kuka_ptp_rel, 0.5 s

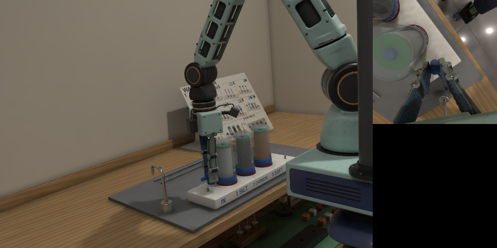R joints -38 21 -20 129 14 31 121, 372 124 956, 0 0 -100, -91 40 0, 20. Torso joints 418. Base. Camera -392 891 1353, 72 -66 -22, -69 -72 -11

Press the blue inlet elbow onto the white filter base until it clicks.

PTP_REL {A1 -0.21, A2 1.15, A3 0.59, A4 -1.40, A5 0.37, A6 0.76, A7 0.14}
GRIP(9.2)
